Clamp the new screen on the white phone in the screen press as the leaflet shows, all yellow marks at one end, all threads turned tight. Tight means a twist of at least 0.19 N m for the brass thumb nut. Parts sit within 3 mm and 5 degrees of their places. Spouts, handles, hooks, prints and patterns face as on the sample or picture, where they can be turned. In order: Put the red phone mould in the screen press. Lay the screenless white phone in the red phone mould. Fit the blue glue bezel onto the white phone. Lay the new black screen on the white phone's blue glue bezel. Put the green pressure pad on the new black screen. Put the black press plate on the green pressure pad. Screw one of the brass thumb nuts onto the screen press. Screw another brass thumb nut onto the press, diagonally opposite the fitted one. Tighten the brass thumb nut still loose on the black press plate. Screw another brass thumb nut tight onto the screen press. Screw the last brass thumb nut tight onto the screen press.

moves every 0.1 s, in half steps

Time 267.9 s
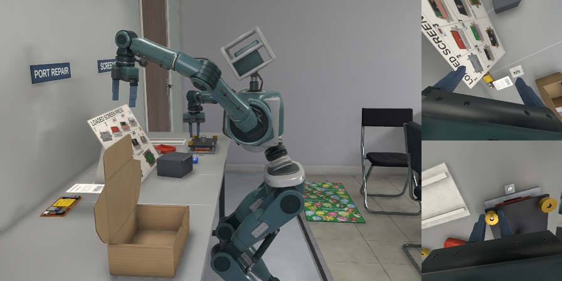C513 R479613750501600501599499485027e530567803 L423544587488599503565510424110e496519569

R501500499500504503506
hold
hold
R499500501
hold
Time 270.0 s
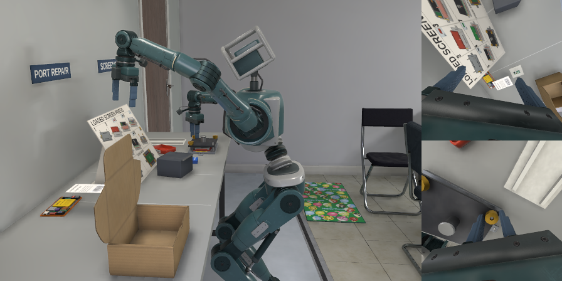C513 R479613750500600500442500581033e531568803 L423544587488599503565510424110e496520568

hold
R500500500500500500487
hold
hold
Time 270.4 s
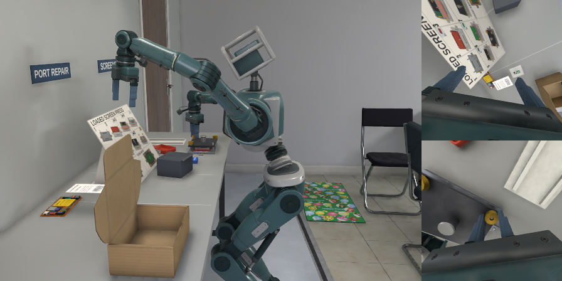C513 R479613750500600500442500581027e531568803 L423544587488599503565510424110e496520568

R500500500
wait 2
R500500500500534500490
R500500500500566500500
R500500500499582501500
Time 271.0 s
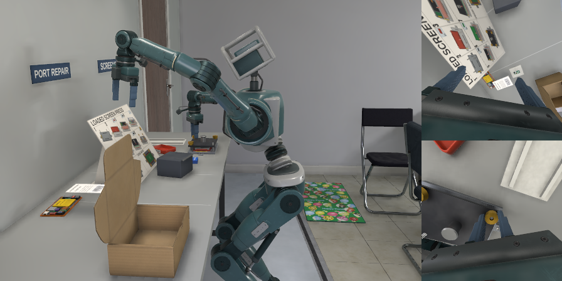C513 R479613750500600501461500592027e531568803 L423544587488599503565510424110e496520568

R500500500499580501500
R500500500499562501500
R500500500500480500490
hold
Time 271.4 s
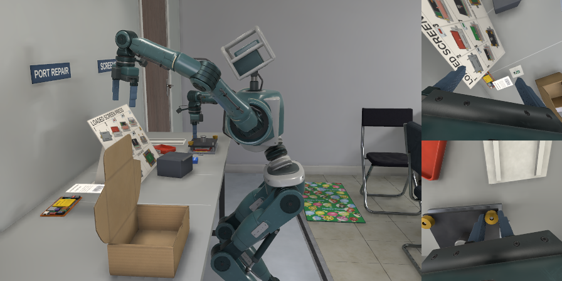C513 R479613750500600500496500600027e531568803 L423544587488599503565510424110e496520568

hold
hold
hold
R500500500501512499500
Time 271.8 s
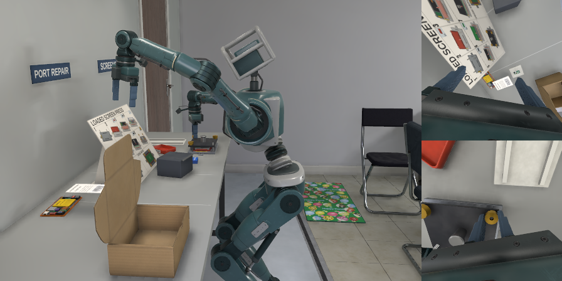C513 R479613750500600500479500598027e531568803 L423544587488599503565510424110e496520568

R500500500501520499500
R500500500500524500500
R500500500500526500500
R500500500500526500500
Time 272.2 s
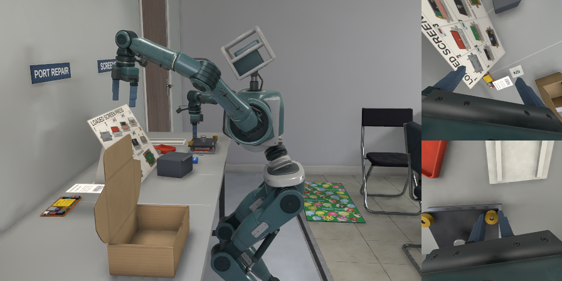C513 R479613750500600500496500600027e531568803 L423544587488599503565510424110e496520568

R500500500500526500500
R500500500500526500500
R500500500500526500500
R500500500500494500500
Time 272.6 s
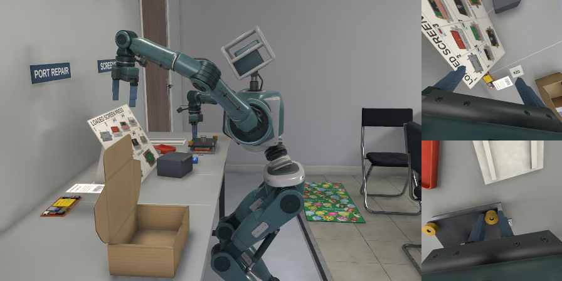C513 R479613750500600500510500599027e531568803 L423544587488599503565510424110e496520568

hold
hold
hold
hold
R500500500500506500500
